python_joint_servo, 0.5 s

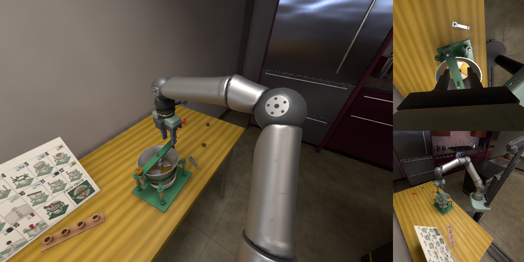R joints 37 41 74 91 -39 79 -83, 550 98 244, -1 1 -100, -82 -57 0, 42. Torso joints 539. Base. Camera 16 127 703, 75 -21 -62, -26 -96 0
arm.servo_j([0.645, 0.719, 1.297, 1.592, -0.688, 1.371, -1.443])
arm.gripper.move(0.042)
torso.move(0.539)
base.move(0.000, 0.000, 0.000)

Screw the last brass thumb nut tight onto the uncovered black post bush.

arm.servo_j([0.630, 0.899, 1.202, 1.243, -0.815, 1.502, -1.880])
